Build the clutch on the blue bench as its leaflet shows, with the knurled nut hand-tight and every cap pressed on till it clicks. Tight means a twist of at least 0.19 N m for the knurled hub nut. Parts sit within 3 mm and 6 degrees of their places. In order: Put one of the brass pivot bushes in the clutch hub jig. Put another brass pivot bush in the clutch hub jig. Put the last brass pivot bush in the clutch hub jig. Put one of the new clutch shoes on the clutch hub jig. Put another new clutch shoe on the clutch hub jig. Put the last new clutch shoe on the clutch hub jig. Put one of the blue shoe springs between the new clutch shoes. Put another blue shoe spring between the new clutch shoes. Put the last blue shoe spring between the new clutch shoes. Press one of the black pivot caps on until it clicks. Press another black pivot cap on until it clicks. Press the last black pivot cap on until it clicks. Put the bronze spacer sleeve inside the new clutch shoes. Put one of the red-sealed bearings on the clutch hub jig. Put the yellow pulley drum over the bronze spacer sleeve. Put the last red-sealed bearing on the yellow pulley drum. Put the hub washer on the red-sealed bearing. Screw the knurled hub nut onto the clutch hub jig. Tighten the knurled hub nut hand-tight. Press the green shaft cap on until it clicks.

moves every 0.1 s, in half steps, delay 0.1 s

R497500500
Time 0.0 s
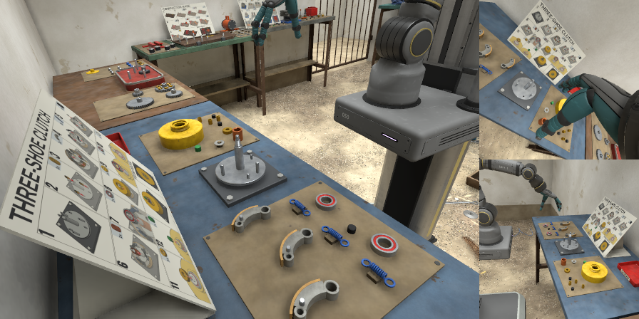C532 R520526416500600500409500459080t513490603i520589604m505589605e619475448

hold
Ri501500500
Rm501500500
Ri502500500m502500500
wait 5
B505497504
B516491515
B529483526
B537479533
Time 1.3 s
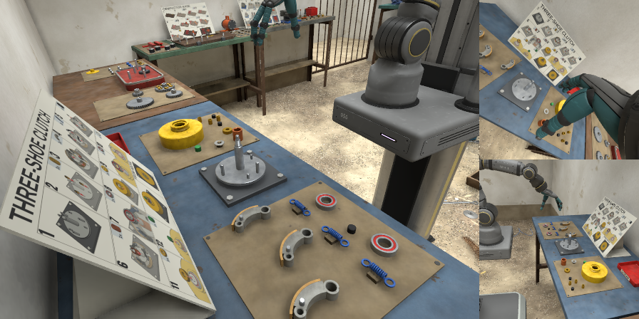C532 R518526414499600500409499458080t513490603i520589604m505589605e615475448

B537479533
B528483526
B514491514
hold
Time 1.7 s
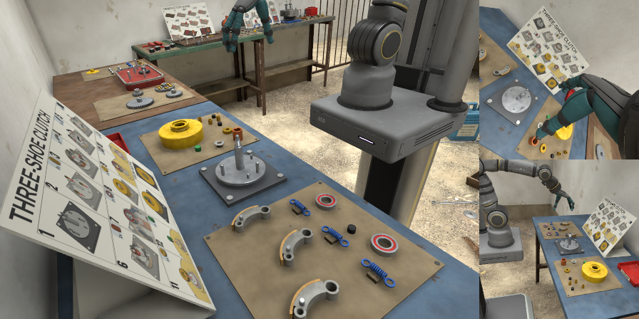C532 R502527407500600500414500449080t513490603i520589604m505589605e597475450

hold
hold
hold
hold
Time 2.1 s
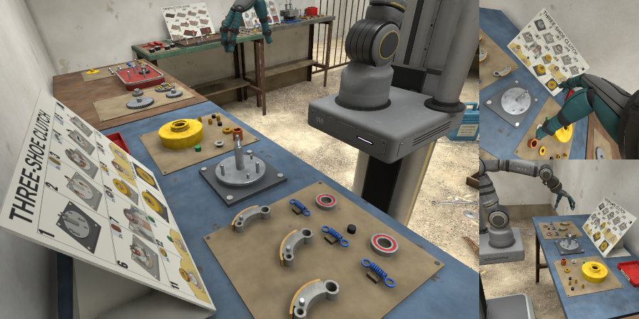C532 R503526407500600500414500449080t513490603i520589604m505589605e597475450

hold
R497502500
R497510500e500510500
R497524500e500524500
R500540500e500540500
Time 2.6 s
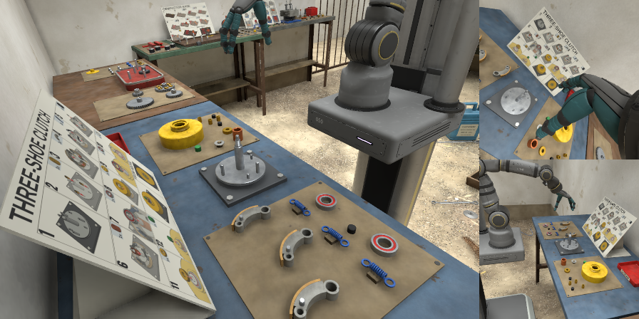C532 R503528407500600500414500449080t513490603i520589604m505589605e597476450

R500554500e500548500
R500562500e500550500
R497558500e500550500
R497552500e500550500
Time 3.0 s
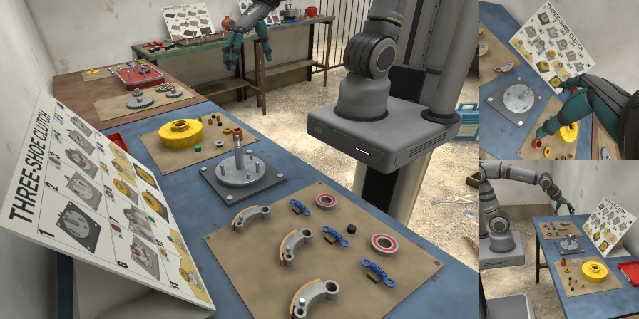C532 R503539407500600500414500449080t513490603i520589604m505589605e597485450

R497548500e500550500
R497548500e500550500
R499548501e500550500
R499550501e500550500
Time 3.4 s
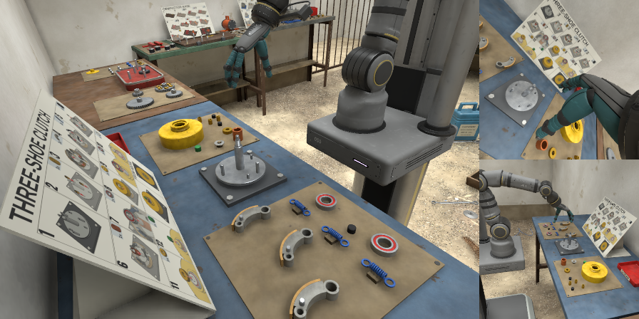C532 R503546407500600500414500449080t513490603i520589604m505589605e597492450

R500550500e500550500
R499548499e500550500
R499548499e500550500
R497544500e500550500
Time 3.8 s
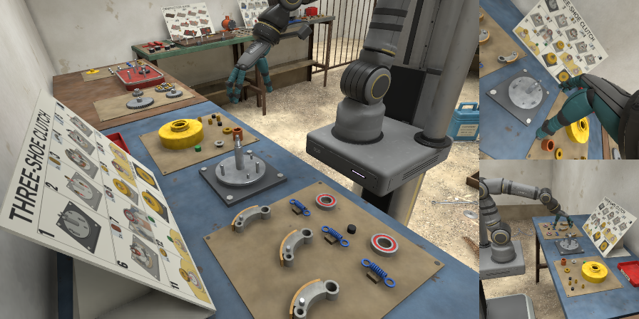C532 R503556407500600500414500449080t513490603i520589604m505589605e597503450

R497534500e500548500
R499518501
hold
hold
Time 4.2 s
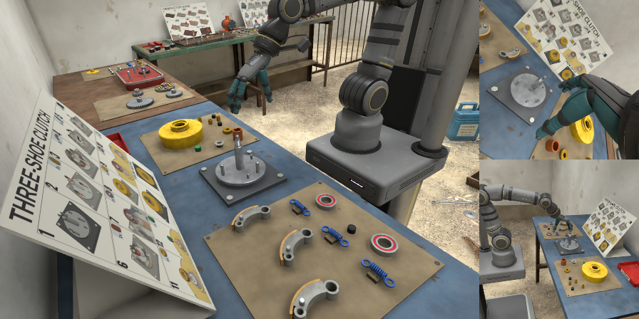C532 R503560407500600500414500449080t513490603i520589604m505589605e597509450

hold
hold
R488498522500504500500t500502501i500495501m500498500
R477498544500508500500t500507501i500490501m500492500
R465506574500514500500t500512501i500486501m500488500
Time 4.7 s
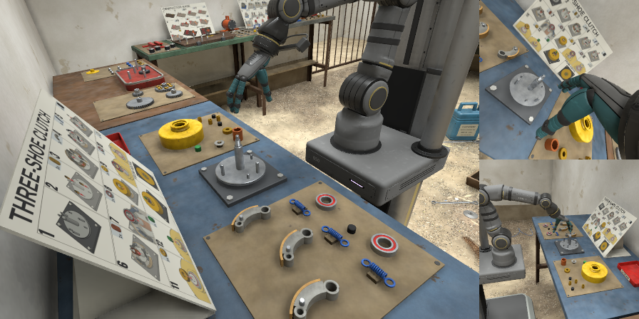C532 R502560409500600500413500450080t513490604i520586605m505588605e597509450

R457520592500520500500t500512501i500488500m500488500
R452532603500524500500i500489500m500488500
R450538604500526500500t500506499i500489500m500488500
R450540607500526500500t500503498i500489500m500488500
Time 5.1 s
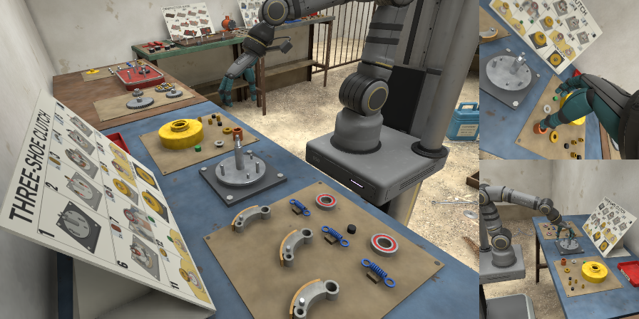C532 R495564425500600499408500461055t513504606i520570606m505573605e595509449

R450540607500526500500t500507499i500488500m500488500
R450540607503526500500t500510500i500494500m500489500
R450542607503526500500t500511500i500495500m500495500
R450542607501528501500t500511500m500496500
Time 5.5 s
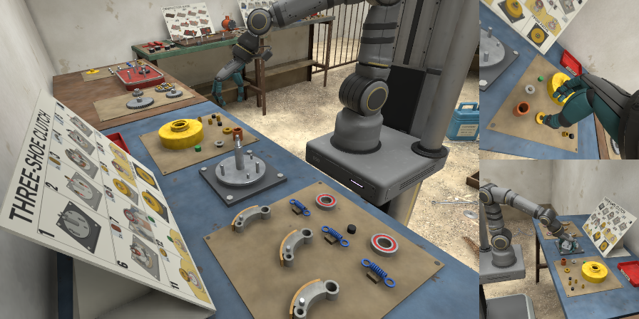C532 R486571444500600500403500476035t513512605i520559606m505559605e588508447

R452544606500526500500t500503499i500496499m500497499
R453546602500524500500t501514497i499491498m500491497
R456548596501522501500t500503500i501500500m500499500
R465546577501518501500t500508498i500497499m500497499
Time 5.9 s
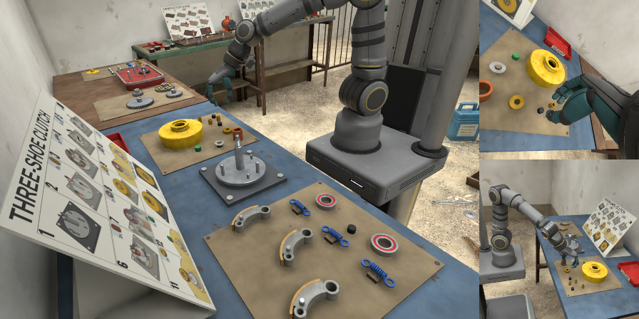C532 R478579462501600499400501491017t513523603i519552604m505553604e575507444

R476542554501514501500t499498502i501505501m500504502
R486530526t500498501m500503501
R493518510t500497501
Ri500501500
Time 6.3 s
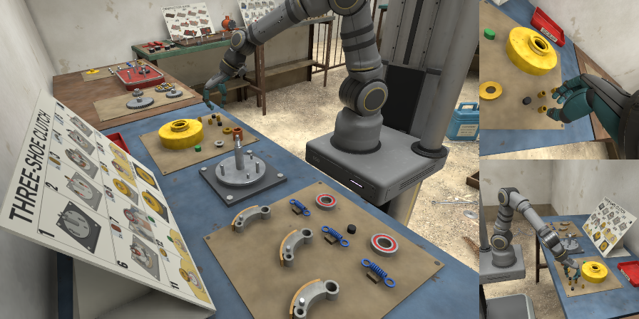C532 R474586472500600500400500499020t513523604i520556605m505556605e565509442

hold
hold
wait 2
R501514499501516499500
R503530497501528499500
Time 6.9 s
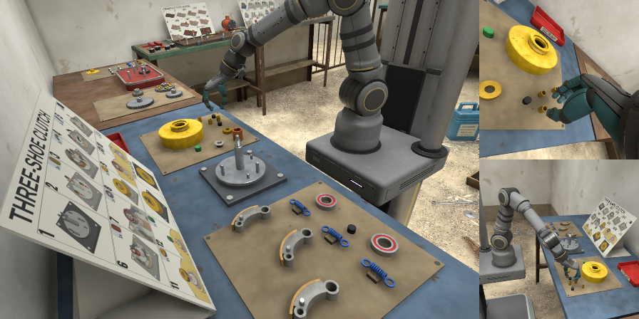C532 R474586472500600500400500499022t513522604i520556605m505557605e564509442

R503538497500526500500
R501538499
R500530500
R500522500
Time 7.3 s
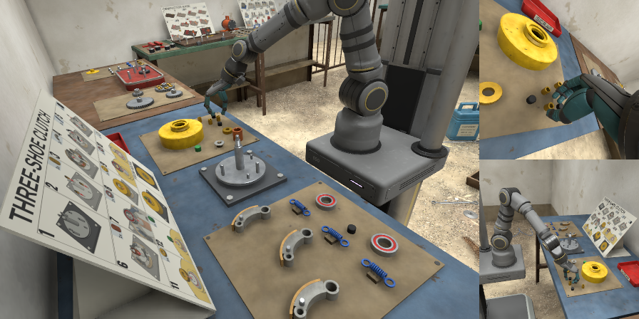C532 R474592471500600500401500512022t513522604i520556605m505557605e564510441

hold
hold
hold
Rt500503500i500498500m500497500
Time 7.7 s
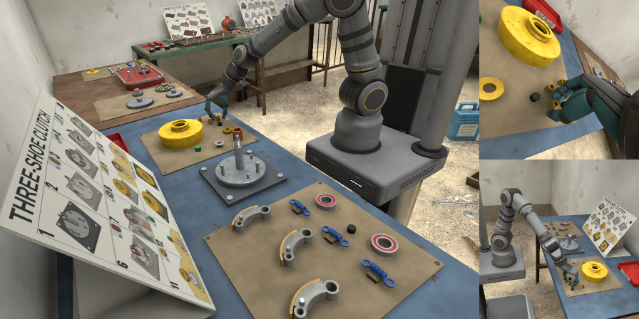C532 R474595471500600500401500513022t513522604i520556605m505557605e562510441

Rt500505500i500495500m500495500
R499500499m500495500
Rt500504500i500495500m500495500
Rt500504500i500495500m500495500
Ri500495500m500495500
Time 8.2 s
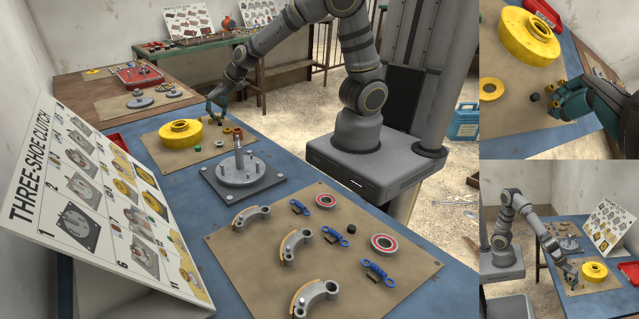C532 R474595471500600500401500513012t513527604i520552605m505552605e562510441

Rt499500500i500495500
Rt500502499i499499499m500499499
Rt500507498i499498499m500497498
Rt501512496i499497498m500496497
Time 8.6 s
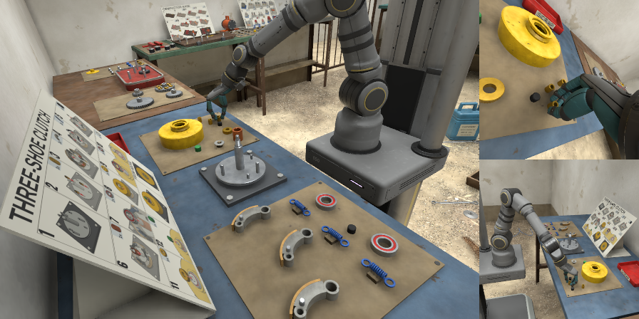C532 R474595471500600500401500513008t513527605i521548606m505548606e562510441

hold
Ri499495499m500495498
hold
R499498501i498495498
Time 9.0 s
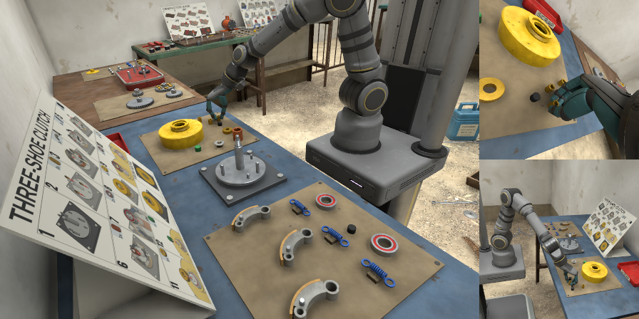C532 R474595471500600500401500513006t513530604i520549605m506549605e562510441

R499492499
R503476489500498500500
R508460469500494500500
R515454437500486500500
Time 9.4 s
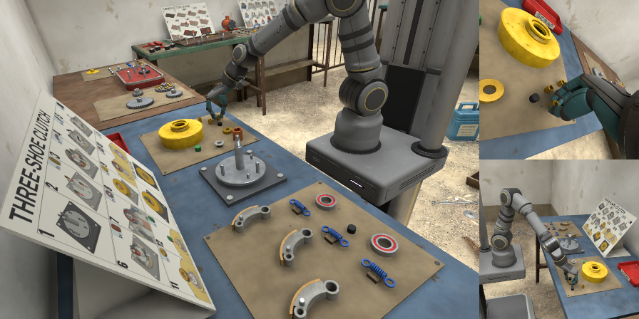C532 R474592470500600500401500512006t513529604i520549605m506549605e565509441

R523460409500482500500
R530468390500478500500
R531472380500474500500
R532474379500472500500
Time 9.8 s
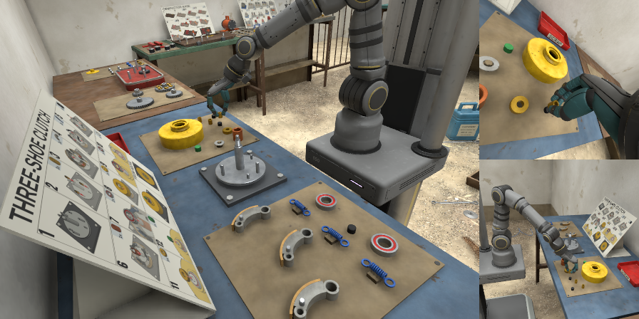C532 R478586457500600500400500503006t513529604i520549605m506549605e574507443

R532476379500472497500
R532478379500472497500
R532478379499472499500
R532478379500472500500
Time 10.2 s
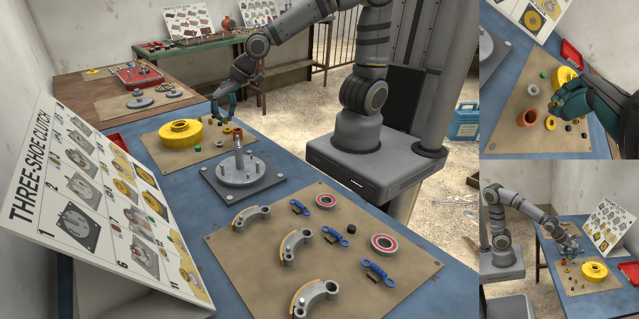C532 R484582435500600500401500486006t513529604i520549605m506548605e582507446

R532480379500472500500
R531484380499474499500
R528490386499478499500
R523502409499482499500
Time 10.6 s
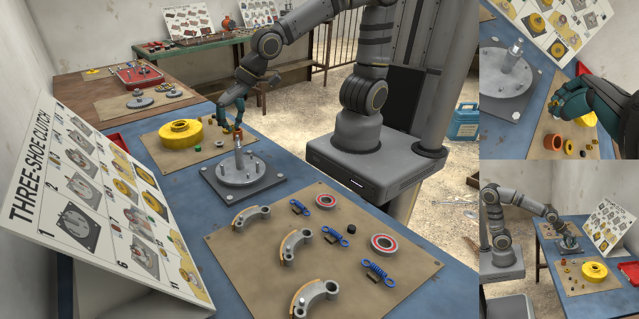C532 R490578414500600501405500469006t513529604i520549605m506548605e585507446

R517512433499488499500
R509514464
R504512484499496501500
hold
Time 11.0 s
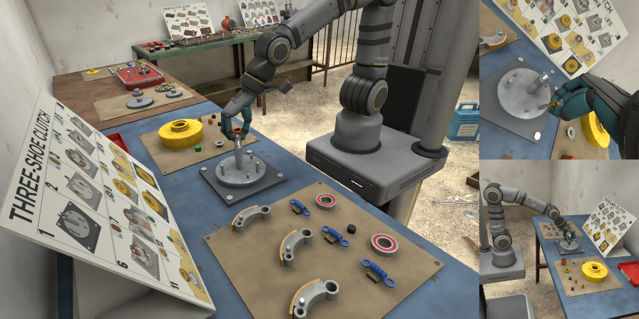C532 R493579400501600500408501461006t513529604i520549605m506548605e583507444

hold
hold
hold
hold
R497504500499500504500
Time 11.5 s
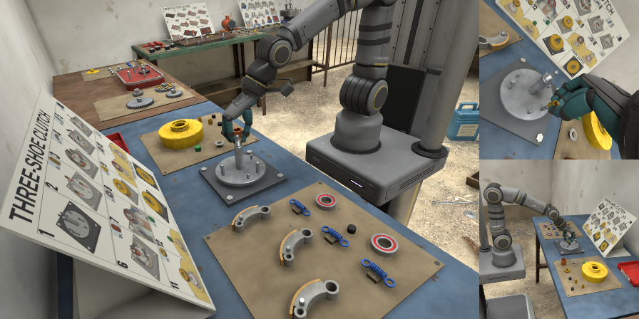C532 R494580400500600500408500460006t513529604i520549605m506548605e583507444

R497508500497500509500
R499514501
R499518501
R499524501
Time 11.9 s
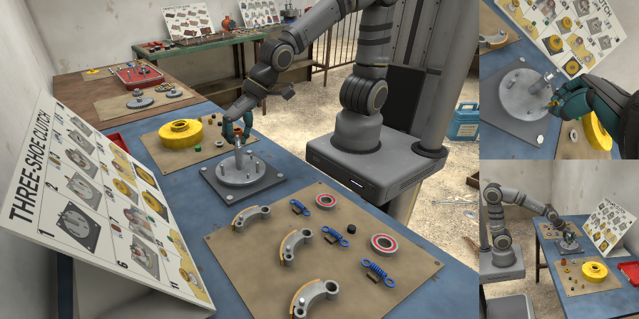C532 R493582400496600499408496460006t513529604i520549605m506548605e584507444

R500530500
R500532500
R500530500
R499520501
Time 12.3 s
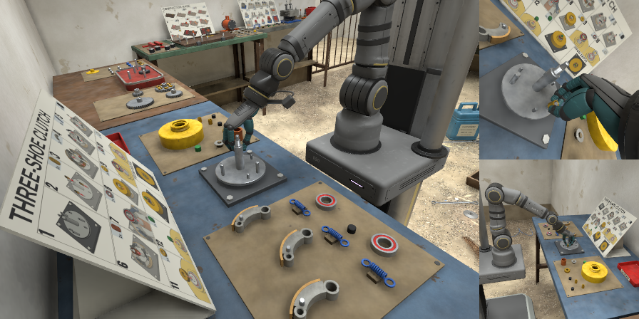C532 R493588400496600499408496460006t513529604i520549605m506548605e582507443

hold
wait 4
R499500499
R496500499
hold
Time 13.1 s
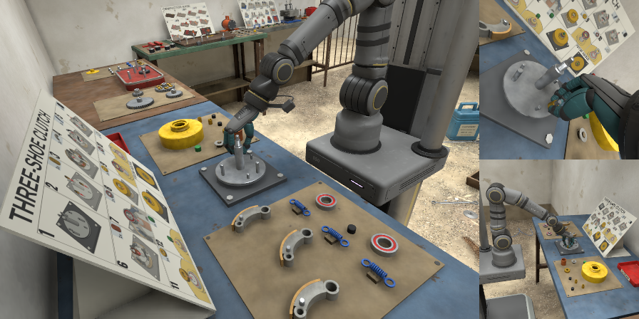C532 R493589400496600499408496460006t513529604i520549605m506548605e581507443

hold
Rt500509498i500496499
hold
hold
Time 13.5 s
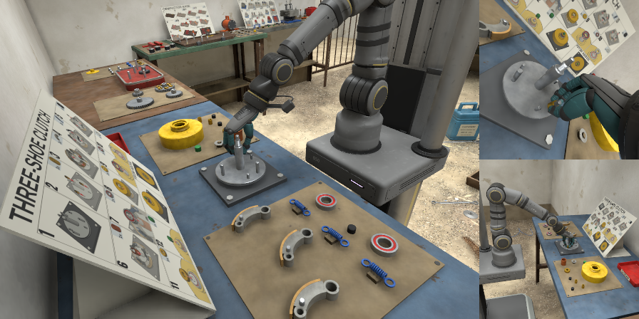C532 R493589400496600499408496460007t513529604i520548605m506548605e581507442

Rt500505498i499498499m499498499
R500502500t500500499i499500500m500501500
R500500500t500499500i499501500
Rt500499500i500502500m501502500
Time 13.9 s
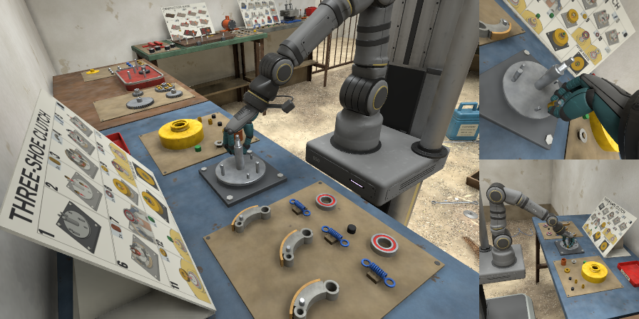C532 R493589400496600499408496460008t513528604i520549605m505549605e581507442

R499494501t500498500i500503500m500502500
R499488501t500497500i500503500m500503500
R496468504500504500500t500495500i500506500m500507500
R492452514500512500500t500496500m500506500
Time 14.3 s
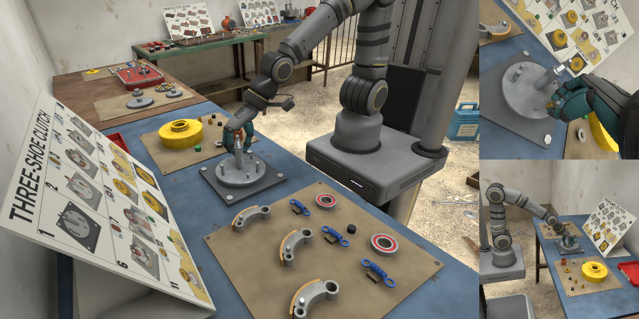C532 R493587400496600499408496461016t513524604i520553605m506553605e582507443

R481454546500532500500t500498500
R468468577501552499500
R461484596500566497500
R459492601500572497500
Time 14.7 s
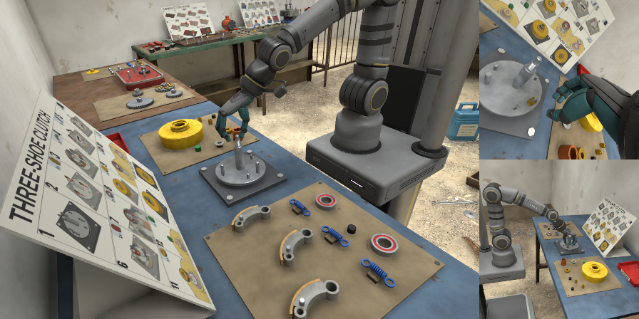C532 R489580409496600500402496481022t513522604i520556605m506557605e585507444

R460498600501574499500
R461502596501574499500
R461504593501574499500
R463504591501574499500
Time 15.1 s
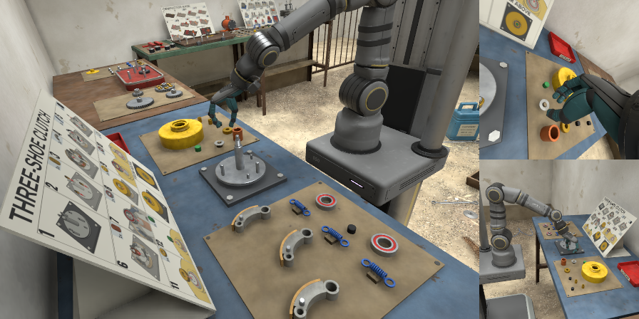C532 R483580426498600501403498526022t513522604i520556605m506557605e582507441

R463504594501574499500
R463504594500574500500
R461504596500574500500
R461506596499574499500
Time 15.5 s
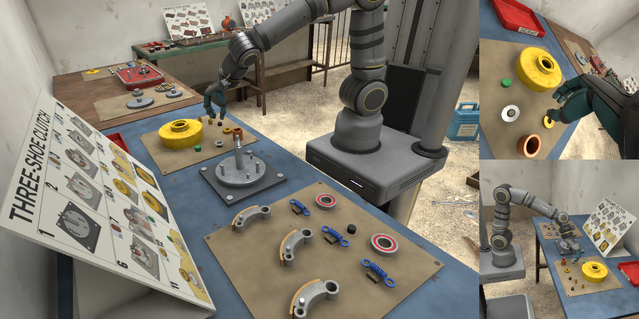C532 R476580443499600501425499566022t513522604i520556605m506557605e573508439

R461508599499572499500
R463512597500568500500
R469520581500556500500
R476526560501540499500
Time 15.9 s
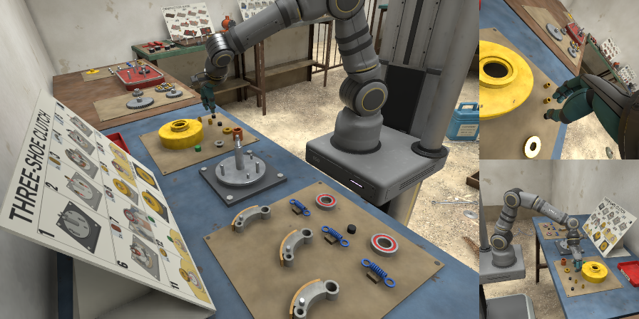C532 R469583462500600500464500593022t513522604i520556605m506557605e556512438

R485522533500522500500
R495514514501510501500
hold
R500502500
